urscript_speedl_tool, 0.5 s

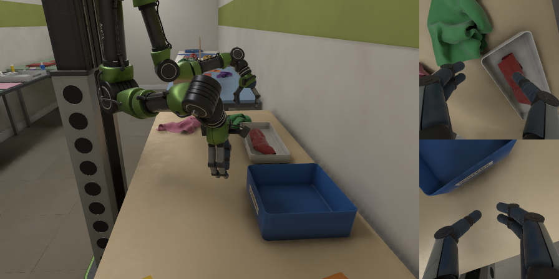R 39 371 639, 14 99 -3, -35 2 -94, 26, tips 0 -22 145, 12 21 146, -12 21 147. L 187 380 1310, 1 100 1, 81 0 -59, 84, tips 0 51 145, 12 -50 147, -12 -50 147. Base. Camera 524, 0 40 91, 100 0 0

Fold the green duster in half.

speedl(in_tool([0.000, 0.000, 0.000, 0.00, 0.00, 0.00]), a=5) # right
rq_move(202) # right
set_thumb([0.000, 0.000, 0.000]) # right
set_index([0.000, 0.000, 0.000]) # right
set_middle([0.000, 0.000, 0.000]) # right
speedl(in_tool([0.006, -0.007, 0.001, 0.01, -0.02, -0.12]), a=5) # left
rq_move(83) # left
set_thumb([0.000, 0.000, 0.000]) # left
set_index([0.000, 0.000, 0.000]) # left
set_middle([0.000, 0.000, 0.000]) # left
set_base([0.000, 0.000, 0.000])
